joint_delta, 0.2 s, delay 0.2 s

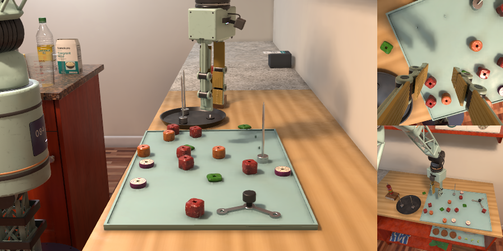R joints 19 36 105 1 40 7, 730 -236 1015, -2 2 -100, -45 -89 -1, 55. Torso joints 159. Base. Camera 744 -1412 1308, -7 95 -30, 100 6 -3

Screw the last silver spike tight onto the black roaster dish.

R546560415489510305500 B500500500
